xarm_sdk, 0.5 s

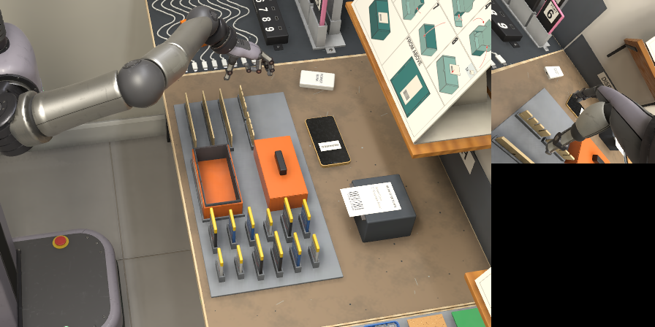R 593 51 135, 6 -5 -100, 100 0 6, 81, tips 13 -11 103, 20 89 104, 5 90 105, -9 34 55. Base. Camera 280 -1317 1433, 15 64 -76, 98 -19 3
arm.set_servo_cartesian([593.2, 50.5, 134.6, 176.6, 2.9, 89.9])
arm.set_gripper_position(850)
arm.move_thumb(12.6, -10.6, 103.2)
arm.move_index(19.7, 89.0, 104.3)
arm.move_middle(5.4, 89.6, 105.3)
arm.move_ring(-8.6, 33.9, 55.4)
base.move(0.0, 0.0, 0.0)

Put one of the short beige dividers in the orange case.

arm.set_servo_cartesian([588.4, 56.5, 132.9, 180.1, 0.0, 89.5])
arm.move_thumb(12.5, -10.3, 103.3)
arm.move_index(19.8, 89.0, 104.3)
arm.move_middle(5.5, 89.6, 105.3)
arm.move_ring(-8.6, 33.9, 55.3)
base.move(-0.1, 0.0, 0.0)
